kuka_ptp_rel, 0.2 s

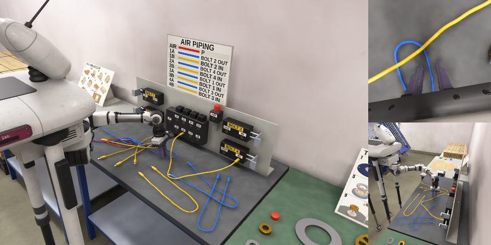R joints -60 83 91 106 -89 -81 29, 735 15 864, 5 -19 -98, -96 -27 1, 26. Torso joints 647. Base. Camera -150 -853 1705, 69 57 -46, 65 -76 4

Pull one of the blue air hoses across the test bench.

GRIP(0.0)
